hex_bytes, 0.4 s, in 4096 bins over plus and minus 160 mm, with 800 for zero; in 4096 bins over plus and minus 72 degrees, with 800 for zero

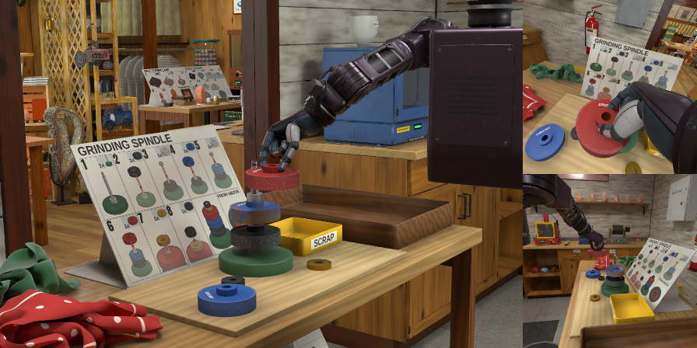R 19 231 1427, -34 87 -37, -74 0 68, 16, tips 12 20 104, 13 60 105, 6 38 53, -8 36 47, -18 35 42. Base. Camera 1325, 0 17 99, 100 2 0

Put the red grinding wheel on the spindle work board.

6706C4C0282E8007B2FDE800800800800800800800800800800800800800800800800800800
